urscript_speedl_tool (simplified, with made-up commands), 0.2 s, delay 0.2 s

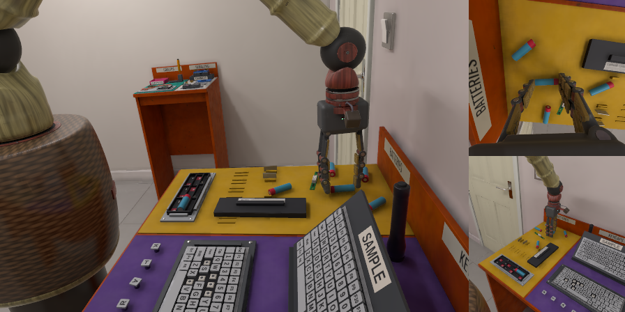R 199 363 670, 1 100 0, -100 1 1, 55. Camera 394, -4 39 92, 99 11 0

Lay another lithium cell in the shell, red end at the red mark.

speedl(in_tool([-0.035, 0.121, -0.090, 0.01, 0.00, 0.64]), a=5)
rq_move(160)
